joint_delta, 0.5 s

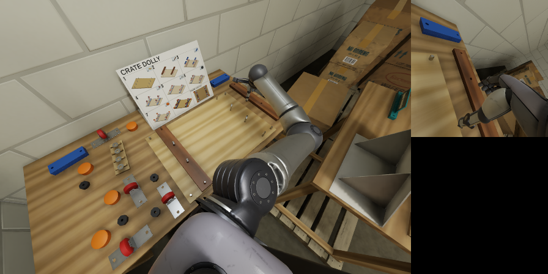R joints 123 119 69 87 -134 -74 51, 246 -679 92, 0 1 -100, 19 -98 -1, 74, tips 13 -4 105, 17 83 105, 3 82 105, -11 83 103. Torso joints 735. Base. Head -54 57. Camera 90 -60 595, 32 -44 -84, -81 -58 0

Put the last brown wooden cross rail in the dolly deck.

R529311296173569566703501t500500500i500501500m500501500r500501500 B500500500 E501500
